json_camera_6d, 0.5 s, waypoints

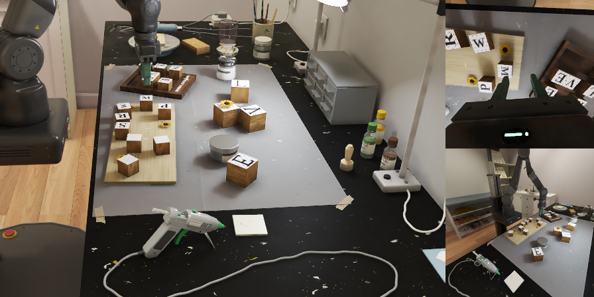R -236 -217 1707, -5 87 50, -27 -49 83, 46. Base. Camera 764, 5 -87 -49
{"arm": {"position": [-0.236, -0.217, 1.707], "rotation": [-0.961, 0.092, -0.259, -0.270, -0.492, 0.828], "gripper": 0.046}, "base": [0.000, 0.000, 0.000]}

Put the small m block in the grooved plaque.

{"arm": {"position": [-0.230, -0.189, 1.677], "rotation": [-0.994, 0.003, -0.108, -0.095, -0.498, 0.862], "gripper": 0.046}, "base": [0.000, 0.000, 0.000]}
